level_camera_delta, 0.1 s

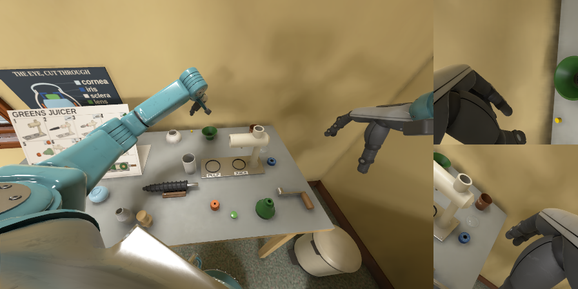R 309 249 243, 0 100 0, -3 0 100, 96, tips 15 -12 123, 21 106 124, 4 106 125. L -101 353 580, -46 86 22, -45 -1 -89, 14, tips 15 -27 125, 15 -67 125, 6 -44 75. Base. Camera 544, 0 70 72, 100 0 0

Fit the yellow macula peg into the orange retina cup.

R500500500t500500500 L490553530502508502499t500500500i500499500m500500500 B500500500
